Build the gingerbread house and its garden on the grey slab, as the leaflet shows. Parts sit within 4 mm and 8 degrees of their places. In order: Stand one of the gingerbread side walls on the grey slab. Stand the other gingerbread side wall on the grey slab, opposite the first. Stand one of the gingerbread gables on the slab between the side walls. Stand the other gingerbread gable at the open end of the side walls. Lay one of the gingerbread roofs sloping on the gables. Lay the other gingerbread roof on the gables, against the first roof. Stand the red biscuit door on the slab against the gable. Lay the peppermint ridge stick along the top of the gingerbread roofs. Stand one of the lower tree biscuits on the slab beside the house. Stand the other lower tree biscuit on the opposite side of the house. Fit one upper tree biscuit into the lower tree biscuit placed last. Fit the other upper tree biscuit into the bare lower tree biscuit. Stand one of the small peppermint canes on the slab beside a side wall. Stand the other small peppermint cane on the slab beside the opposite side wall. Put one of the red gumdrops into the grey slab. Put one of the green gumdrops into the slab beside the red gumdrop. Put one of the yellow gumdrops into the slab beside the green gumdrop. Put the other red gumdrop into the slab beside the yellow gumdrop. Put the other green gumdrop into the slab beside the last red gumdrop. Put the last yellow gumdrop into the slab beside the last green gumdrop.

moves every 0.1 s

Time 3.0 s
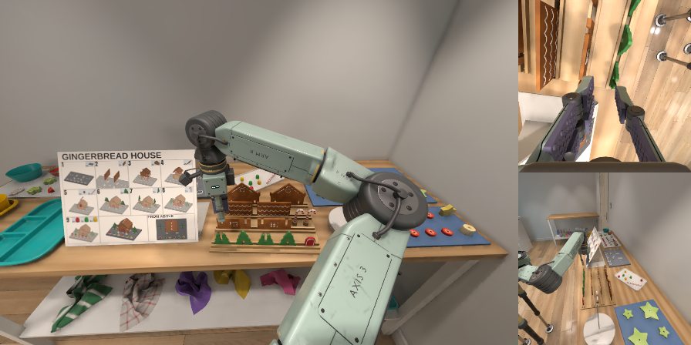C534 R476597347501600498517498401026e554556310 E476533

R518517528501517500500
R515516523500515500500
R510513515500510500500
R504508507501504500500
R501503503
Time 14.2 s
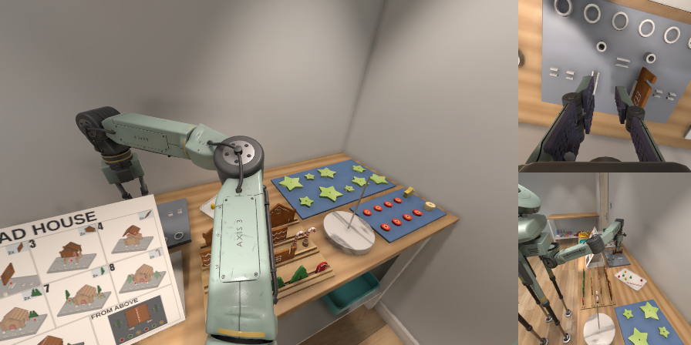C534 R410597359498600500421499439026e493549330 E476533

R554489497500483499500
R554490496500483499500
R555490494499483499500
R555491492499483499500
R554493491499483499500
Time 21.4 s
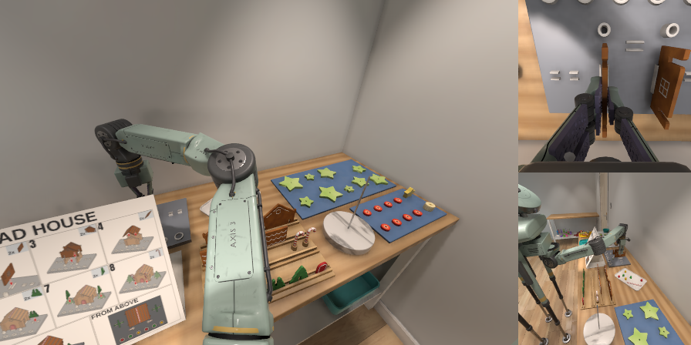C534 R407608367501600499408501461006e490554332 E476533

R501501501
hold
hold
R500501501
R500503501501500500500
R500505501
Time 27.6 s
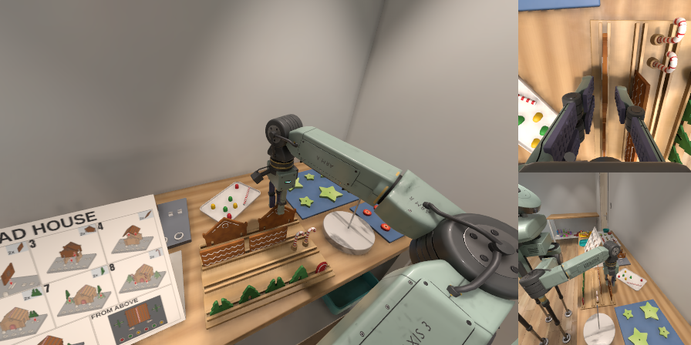C534 R517602357500600499534499406026e572559288 E476533

R500501500
R500500500500500500481
hold
hold
hold
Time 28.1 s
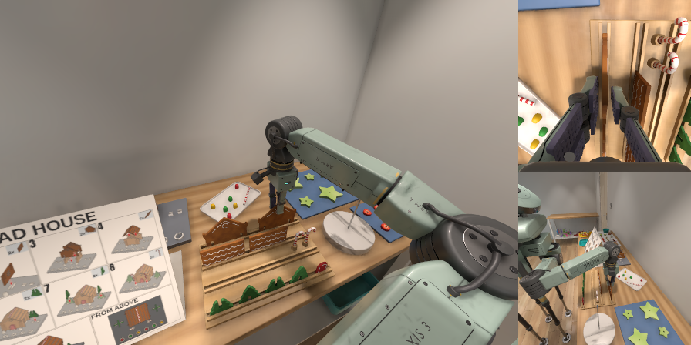C534 R517602357500600499534499406012e572559288 E476533

hold
hold
R500499500
R500493500
R499486500
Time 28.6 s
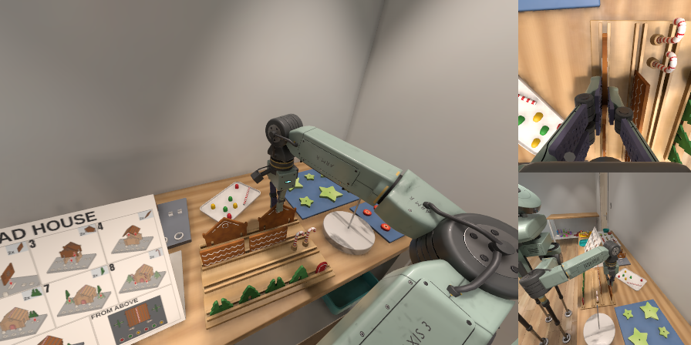C534 R517600357500600499534499406006e572558288 E476533

R494478502
R488474505
R475475511
R464479516
R456482519501499500500
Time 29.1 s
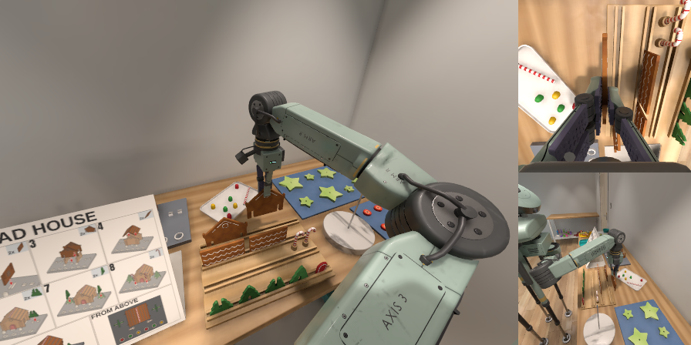C534 R507589362500600499534499406006e564551296 E476533

R453485519
R451488518500499500500
R451491517
R449492516
R449493514501499500500
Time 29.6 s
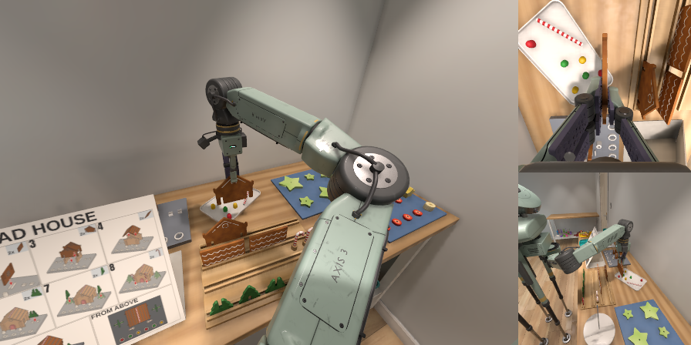C534 R478582372500600499536499407006e545546312 E476533

R449494512
R448495510
R448496509
R447497507
R447498505501499500500
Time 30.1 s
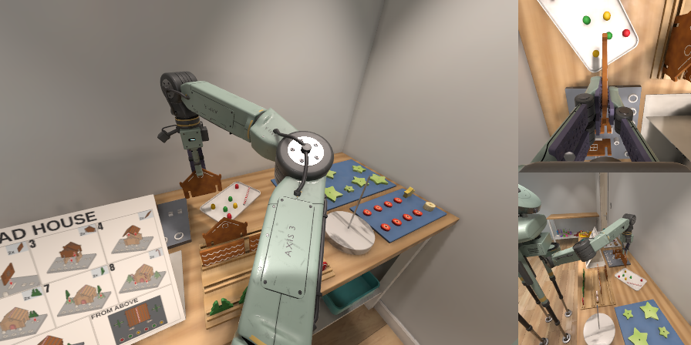C534 R450580376501600499537499407006e521544323 E476533

R448498503
R447498501
R447499500
R448500498501499501500
R447501497
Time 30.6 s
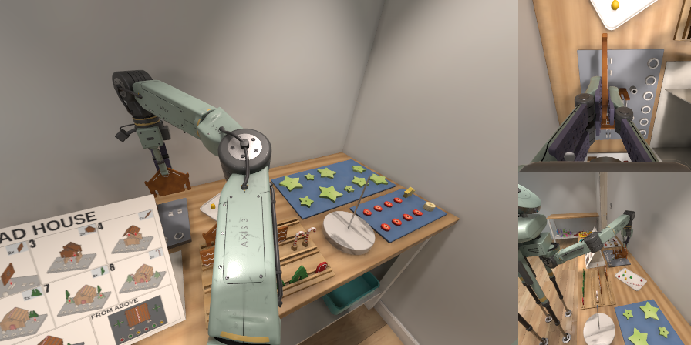C534 R422579376500600500538500407006e496544328 E476533

R448502495500499500500
R448503493
R452505493
R456507493
R468508495
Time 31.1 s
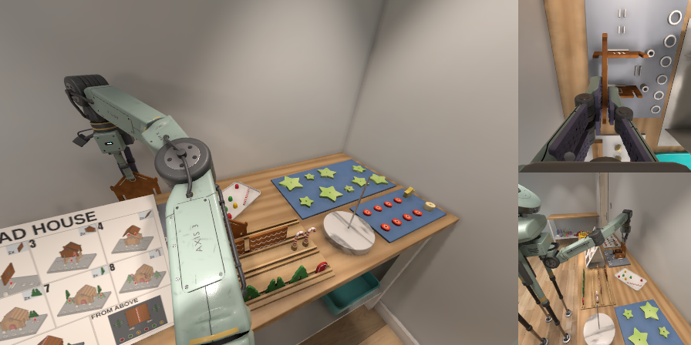C534 R398581373501600499539499408006e469548325 E476533

R482507498
R493504499501499501500
hold
hold
hold
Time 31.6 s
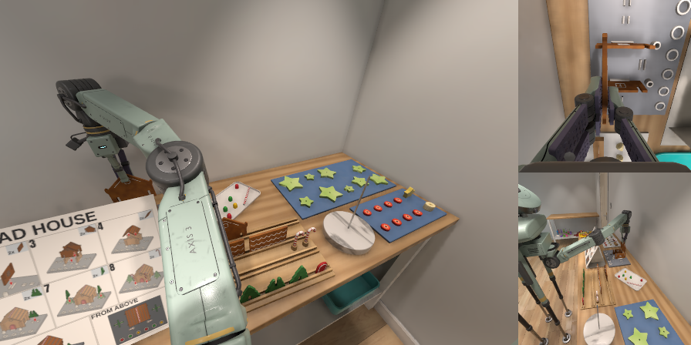C534 R393583372500600500539500408006e465549324 E476533

R500502501
R500505501500501501500
R500508501
R500510500
R500510500
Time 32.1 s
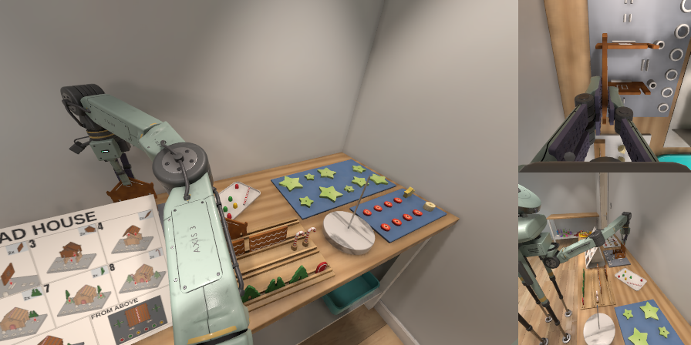C534 R393587372499600500539500408006e467550325 E476533

R500510500
R500510500
R500510500
R500510500
R500510500
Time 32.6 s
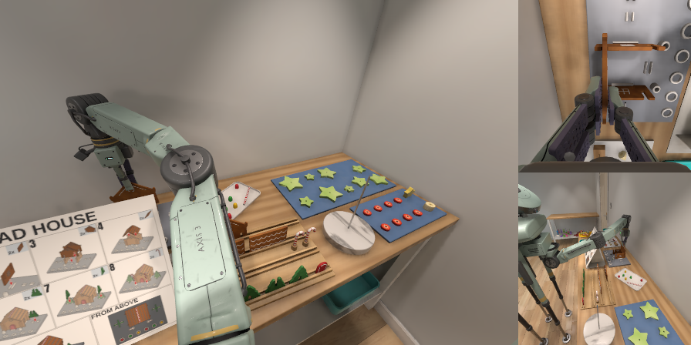C534 R393592372499600500539500408006e469553327 E476533

R500510500
R500510500
R500510500
R500510500
R500509500
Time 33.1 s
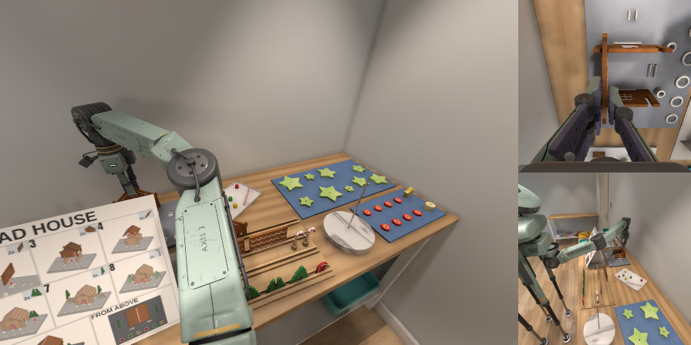C534 R393598372499600500539500408006e470555329 E476533

R500506500
R500505500
R500504500
R500503500
hold
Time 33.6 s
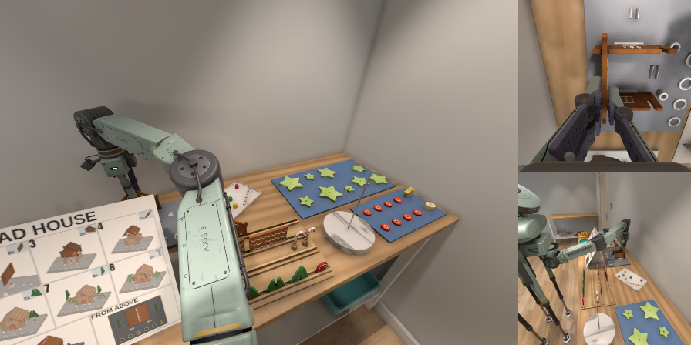C534 R393600372499600500539500408006e471556329 E476533

hold
R500500500499500500510
hold
R500500500
hold
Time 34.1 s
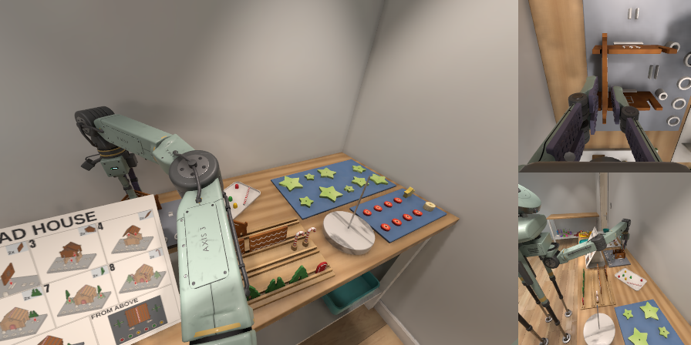C534 R393600372499600499539499408016e471556329 E476533

R500499500
R500493500
R500486500
R500478500
R503475499
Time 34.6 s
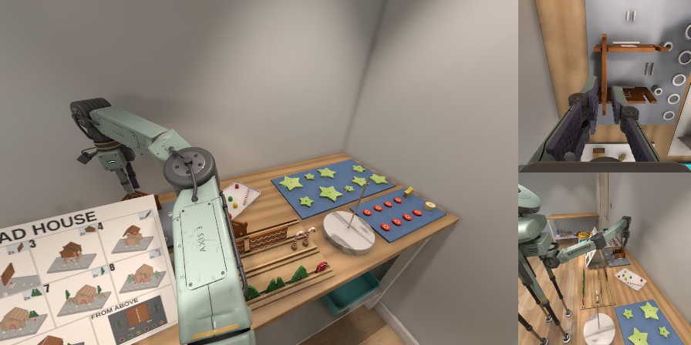C534 R393593372499600499539500408016e469554328 E476533

R512478495
R524484492501500499510
R537488488e546483503
R546490484500501500500e557484502
R550493482
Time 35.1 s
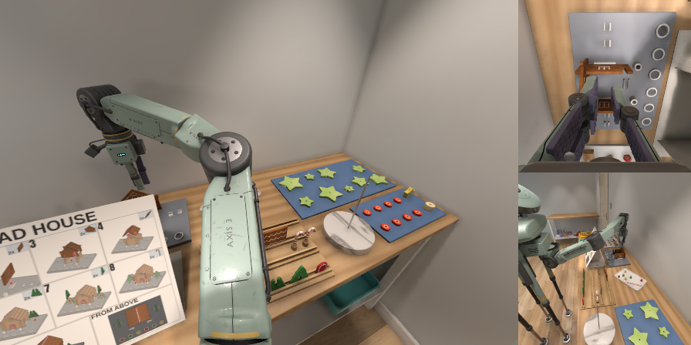C534 R410586366500600501538501407017e487546328 E476533

R551495482499501500500
R552496482
R551497482498501500500
R552499482
R552500482499501499500
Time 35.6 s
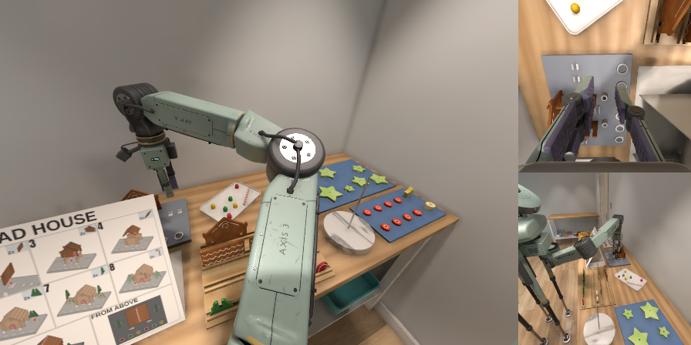C534 R438584357499600500537501407026e518543324 E476533

R551500481
R550501482499501499500
R551503483499502500500
R551504482
R548506483
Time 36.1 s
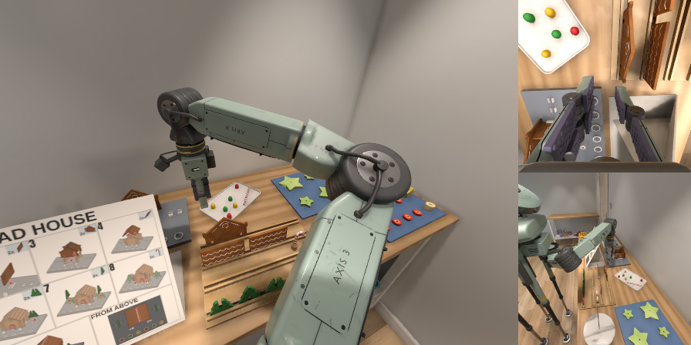C534 R465586347499600501535501406026e544544312 E476533

R542508485499501499500
R531509489
R518509494
R508506498
hold
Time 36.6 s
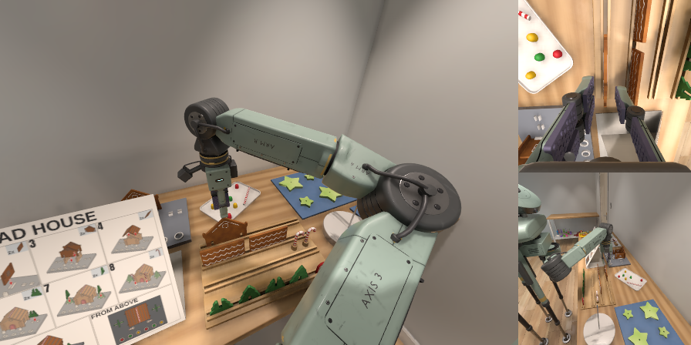C534 R477589343500600500534500406026e556548304 E476533

hold
hold
R500505499
R500511499
R500517499
R500520500
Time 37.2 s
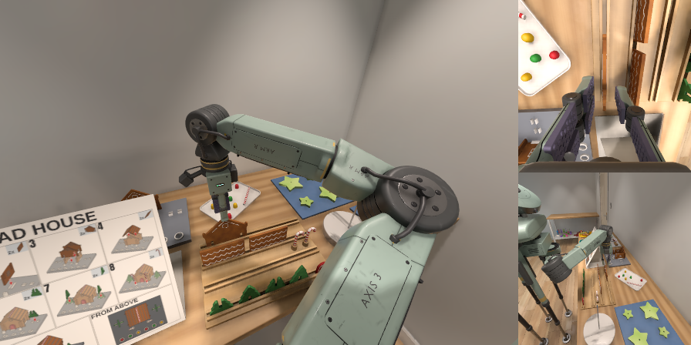C534 R477594343500600500534500406026e557550304 E476533

R500519500
R500516500
R500512500
R500509500
R500505500
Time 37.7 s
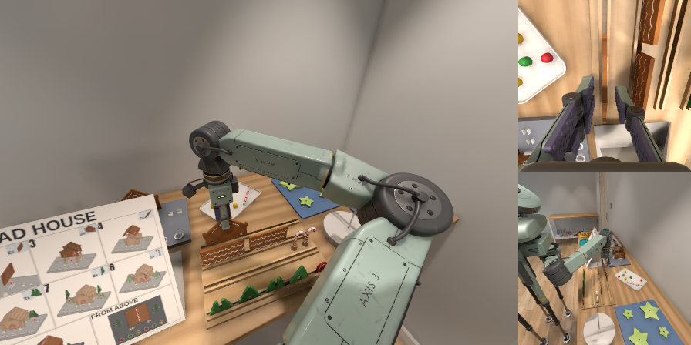C534 R477602343500600500534500406026e558554305 E476533

hold
hold
R500500500500500500481
hold
hold
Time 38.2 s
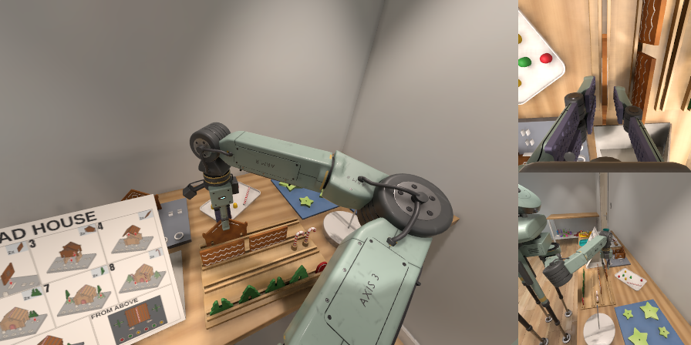C534 R477602343500600500534500406019e558554305 E476533

hold
hold
hold
R500499500
R500494500
R499487500
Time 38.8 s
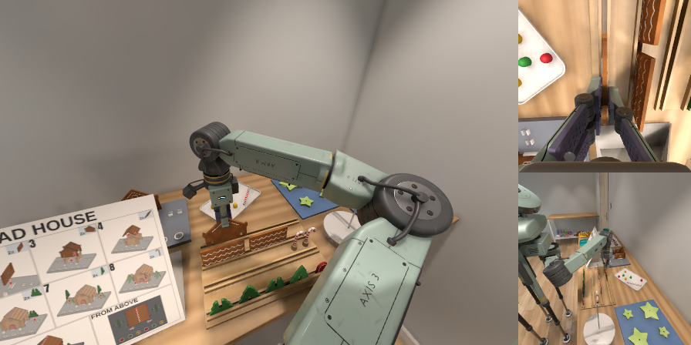C534 R477601343500600500534500406006e558554305 E476533

R495482500
R488480502
R475481504500499500500
R463482506
R456484507500499500500
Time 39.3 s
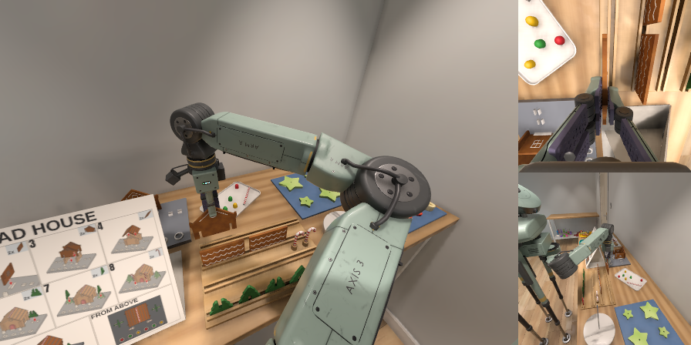C534 R469592344500600500535500406006e548547310 E476533

R454486507
R453488507500499501500e459494523
R452489507e457502525
R450490508501499500500e454502523
R451491507501499500500
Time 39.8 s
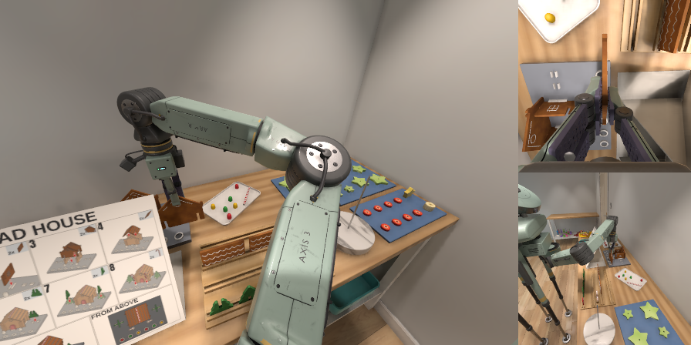C534 R441585348500600499536499407006e525545323 E476533

R451492507501499500500
R451493507
R451494508500499501500
R452496508500498501500
R454498507
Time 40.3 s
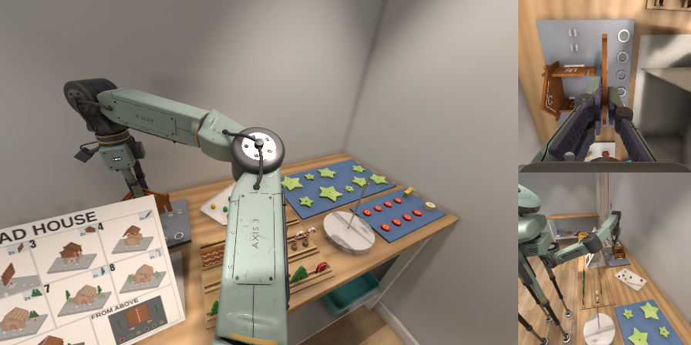C534 R417581351500600499538499407006e498544328 E476533

R459501506
R472505505
R484507504
R494505502
R498502500501499501500
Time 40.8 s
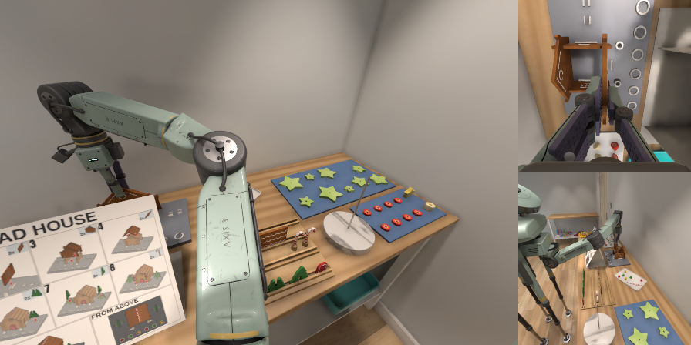C534 R401583354500600499539499408006e484546328 E476533

R500500500
hold
hold
hold
R500502500
R500505501500501499500
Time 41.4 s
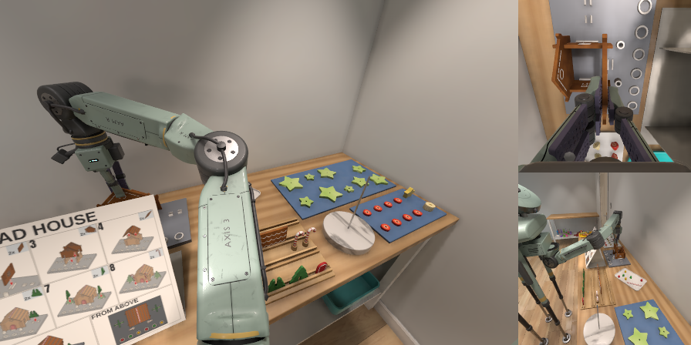C534 R401584354500600500539500408006e485546328 E476533

R500508501
R500510500
R500510500
R500510500
R500510500
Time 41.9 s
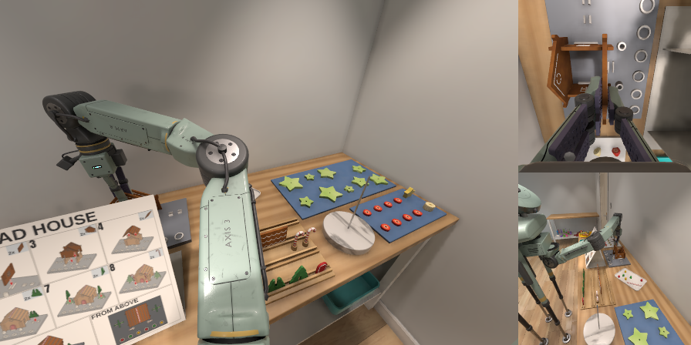C534 R401589354501600500538500408006e485548329 E476533

R500511500
R500511500
R500511500
R500510500
R500510500
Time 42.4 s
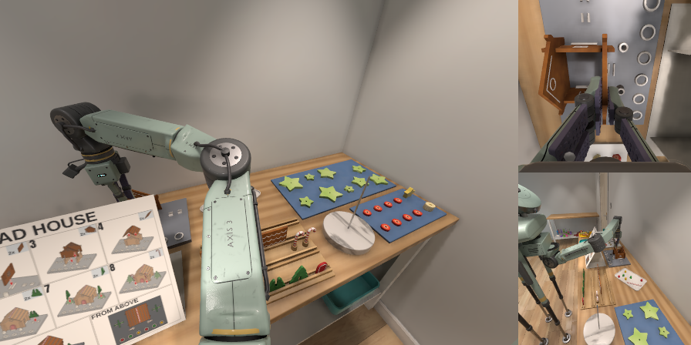C534 R401595354501600500539500408006e486550330 E476533

R500510500
R500510500
R500508500
R500507500
R500505500
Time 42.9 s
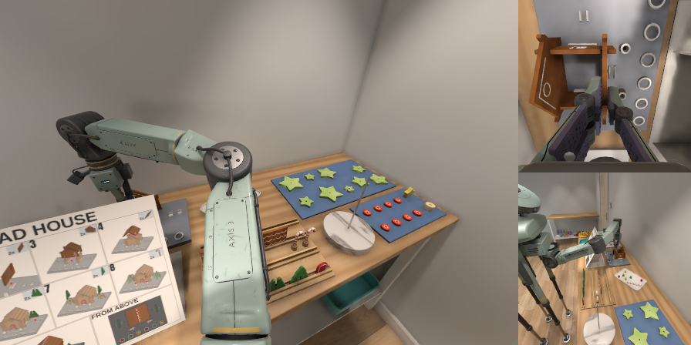C534 R401599354501600500539500408006e487552331 E476533

R500505500
hold
hold
hold
R500500500500500500510
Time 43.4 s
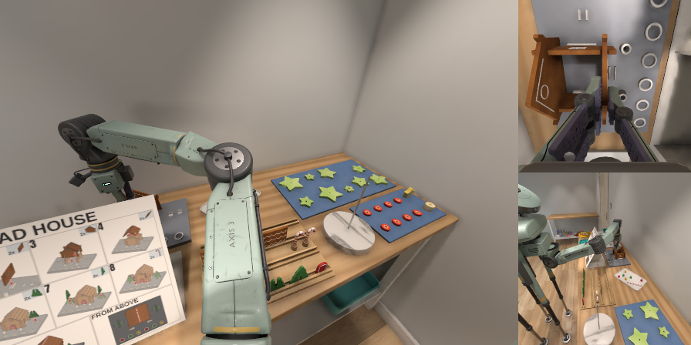C534 R401601354501600500539500408006e487553331 E476533

hold
hold
hold
hold
hold
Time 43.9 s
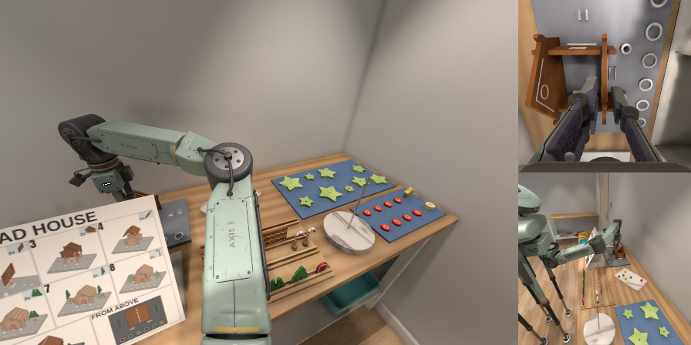C534 R401601354501600500539500408016e487553331 E476533

R501497500
R500491500
R500484500
R500478500
R504475498500500501500
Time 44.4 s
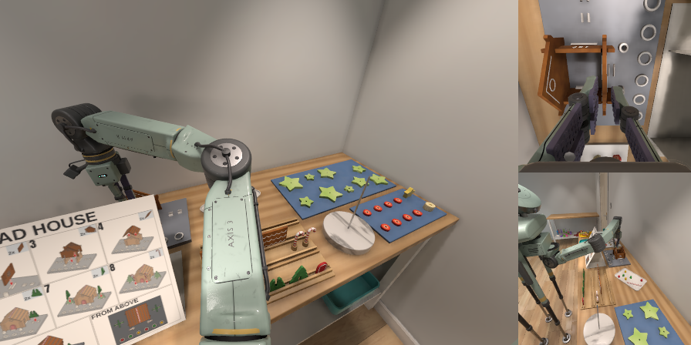C534 R401593354500600500539500408016e486550330 E476533

R511478495499499502500
R522481492498499504510
R532482488497498507500
R540484484496498509500
R543486483496498509500
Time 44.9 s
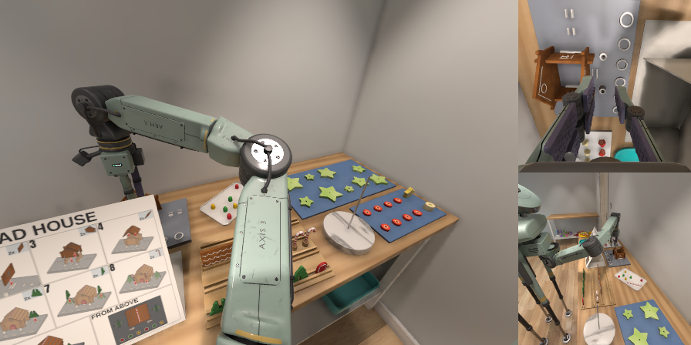C534 R417583348489599496541501409026e504547329 E476533

R545489482495498509500
R545492482495497509500
R546497482495497509500
R545502482495498509500
R538508485495498508500
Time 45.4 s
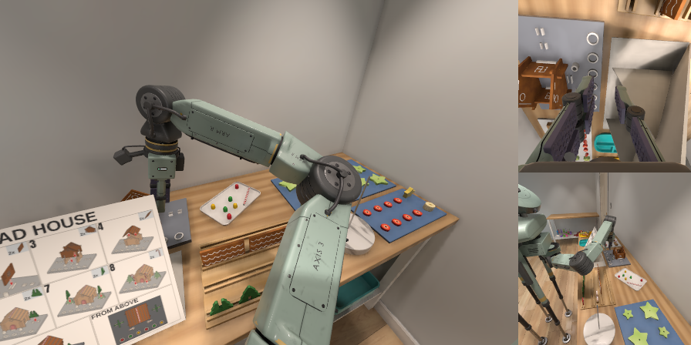C534 R441581338472595488545502411026e535556323 E476533

R530515488495498506500
R519518492496498504500
R509516496497499503500
R502510499
R500504500
